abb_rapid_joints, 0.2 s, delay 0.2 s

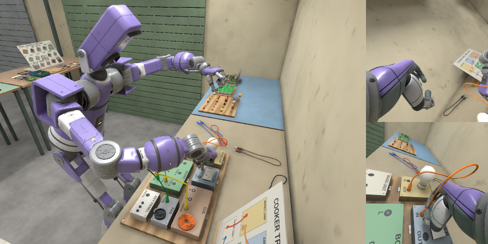R joints 100 27 -79 74 93 -52 -19, 588 -3 57, -11 12 -99, 50 86 5, 0, tips 17 37 107, 19 52 109, 6 45 63, -10 43 56. L joints 120 75 -80 109 97 -22 -3, 591 216 335, 54 -38 -75, -61 44 -66, 13, tips 18 -27 106, 17 -67 108, 7 -43 74, -10 -40 66. Torso joints 401. Base. Camera 744 -697 694, -30 81 -50, 94 35 1
T_ROB_R: MoveAbsJ [99.7,27.2,-78.6,74.4,93.3,-51.8,-18.6], vmax, fine, tool0;
T_ROB_R: g_MoveTo 0.0;
T_ROB_R: Set_thumb [16.8,36.6,107.2];
T_ROB_R: Set_index [19.4,52.4,109.2];
T_ROB_R: Set_middle [6.3,44.6,63.2];
T_ROB_R: Set_ring [-9.9,43.4,56.0];
T_ROB_L: MoveAbsJ [120.2,74.5,-80.3,108.7,97.1,-22.3,-3.4], vmax, fine, tool0;
T_ROB_L: g_MoveTo 13.0;
T_ROB_L: Set_thumb [17.5,-27.2,106.4];
T_ROB_L: Set_index [17.1,-67.3,108.1];
T_ROB_L: Set_middle [6.5,-43.1,74.0];
T_ROB_L: Set_ring [-9.8,-39.8,66.1];
Set_torso [400.8];
Set_base [0.0,0.0,0.0];

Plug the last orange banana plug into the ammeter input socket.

T_ROB_R: MoveAbsJ [99.6,27.2,-78.5,74.4,93.3,-51.8,-18.7], vmax, fine, tool0;
T_ROB_R: Set_thumb [18.8,47.6,101.1];
T_ROB_R: Set_index [21.1,41.9,101.5];
T_ROB_R: Set_middle [6.3,44.2,63.4];
T_ROB_R: Set_ring [-9.9,42.7,56.0];
T_ROB_L: MoveAbsJ [120.2,74.6,-80.3,108.8,97.1,-22.3,-3.4], vmax, fine, tool0;
T_ROB_L: g_MoveTo 13.1;
T_ROB_L: Set_thumb [17.5,-27.2,106.3];
T_ROB_L: Set_index [17.0,-66.9,108.1];
T_ROB_L: Set_middle [6.5,-43.3,73.3];
T_ROB_L: Set_ring [-9.8,-40.2,65.7];
